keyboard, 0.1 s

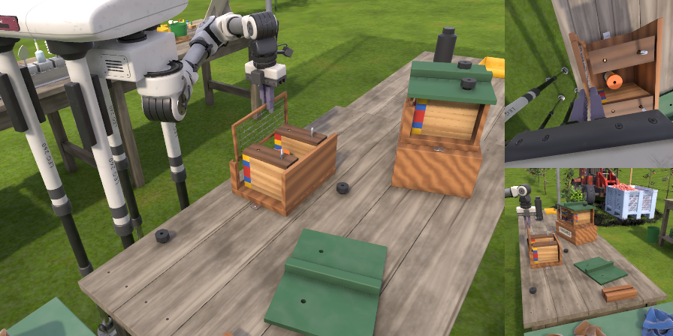R 23 448 1061, 4 100 5, 78 0 -63, 7. Base. Camera 672, -3 53 85, 100 5 0

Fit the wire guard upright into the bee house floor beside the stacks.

> a2 s2 x7
